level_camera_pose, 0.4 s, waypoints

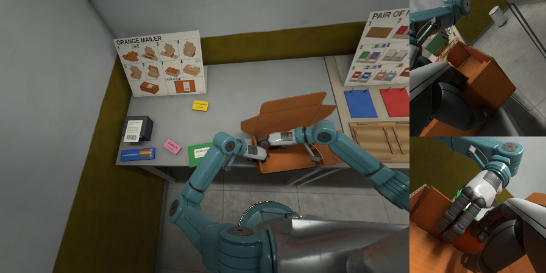R 145 768 256, -38 93 4, -92 -38 10, 30, tips 16 24 124, 21 69 125, 4 69 126. L 107 798 209, 13 99 0, -99 13 6, 8, tips 16 -37 123, 21 -60 126, 4 -62 125. Base. Camera 1648, -14 91 38, 99 15 0
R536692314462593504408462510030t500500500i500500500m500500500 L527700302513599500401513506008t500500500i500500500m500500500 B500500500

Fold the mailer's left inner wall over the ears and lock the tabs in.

R539684313463593504408462510030m500501500 L527700302514599500401513506000t504466482i499523490m501511496 B500501500
